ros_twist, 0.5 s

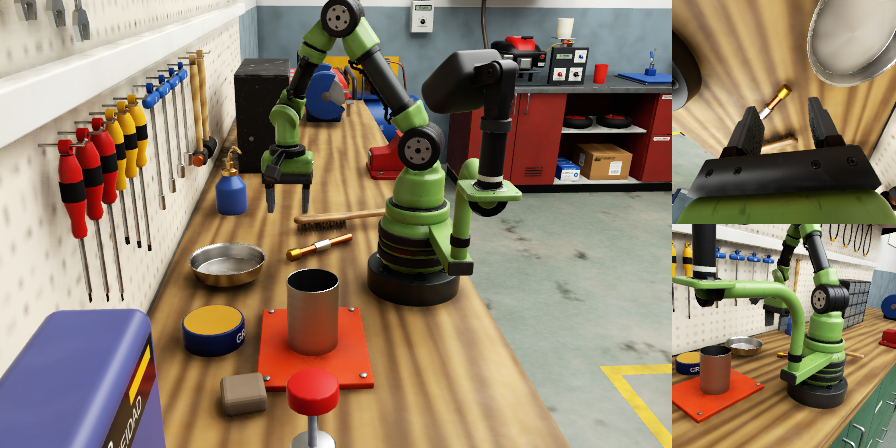R 239 -86 1038, 0 0 -100, 100 -7 0, 56. Camera 221 1022 1439, -6 -93 -37, -100 6 1

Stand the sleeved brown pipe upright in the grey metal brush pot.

twist: {linear: {x: -0.006, y: -0.039, z: -0.065}, angular: {x: 0.00, y: 0.01, z: -0.70}}
gripper: {position: 0.056}
